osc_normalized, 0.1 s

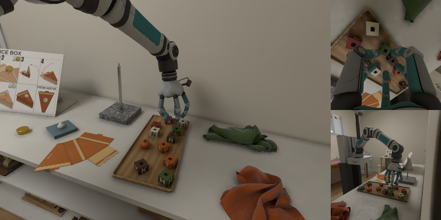R 648 -363 94, -10 -22 -97, -99 9 8, 53, tips 0 -35 147, 33 -11 147, 20 28 146, -20 28 146, -33 -11 147. Base. Camera 34 -447 431, 87 17 -45, 23 -97 7

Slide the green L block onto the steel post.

[0.003, -0.001, -0.004, 0.000, 0.000, 0.000, 0.33, 0.000, 0.000, 0.000, 0.000, 0.000, 0.000, 0.000, 0.000, 0.000, 0.000, 0.000, 0.000, 0.000, 0.000, 0.000, 0.000, 0.000, 0.000]
